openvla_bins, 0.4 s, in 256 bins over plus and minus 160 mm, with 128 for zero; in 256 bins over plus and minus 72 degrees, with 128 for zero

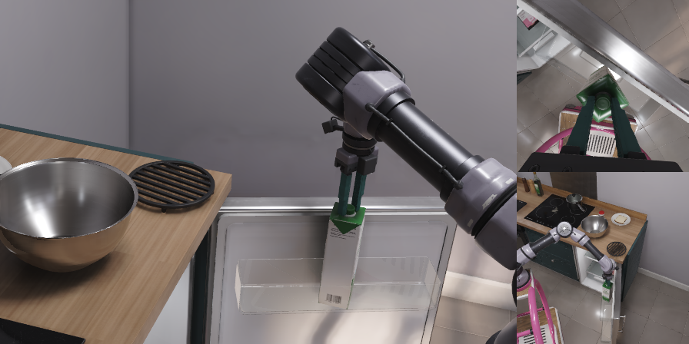R 187 71 1770, -8 86 50, 81 -24 54, 26. Camera 1821, 8 -86 -50

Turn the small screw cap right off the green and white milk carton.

128 128 128 128 128 128 1
